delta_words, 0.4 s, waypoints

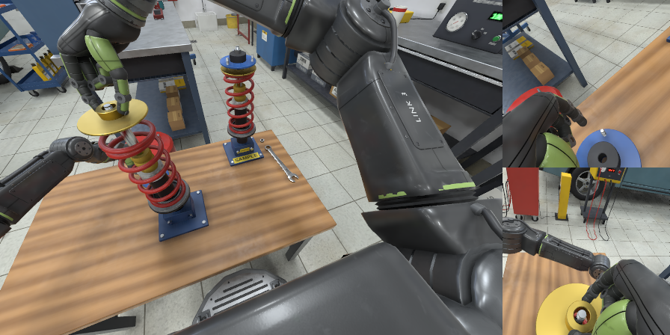R -244 158 270, -5 93 -37, -98 1 17, 22, tips 15 21 124, 15 70 125, 6 45 62, -10 42 56, -22 42 51. L -404 504 430, 26 97 0, 1 0 -100, 46, tips 15 -5 125, 15 -88 125, 6 -44 74, -10 -41 66, -21 -39 59. Base. Camera 1204, 0 77 64, 100 0 0

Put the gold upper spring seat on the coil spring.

R down 27 away 2 tipleft 1 close 15t502517497i502483496m500500500r500500500l501499501 L right 1 up 1 tipaway 0t500500500i500499500m500500500r500500500l500500500
